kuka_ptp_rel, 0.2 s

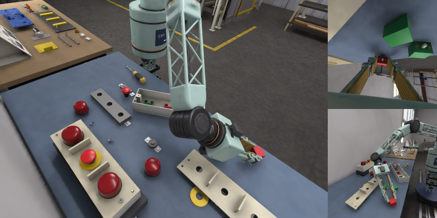R joints 37 77 53 63 67 -124, 1028 -413 37, 53 63 -57, -77 64 0, 39. Torso joints 226. Base. Camera 968 -883 569, -43 52 -74, 71 70 8

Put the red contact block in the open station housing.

PTP_REL {A1 0.13, A2 -3.21, A3 2.05, A4 -2.71, A5 0.54, A6 6.22}
GRIP(27.5)
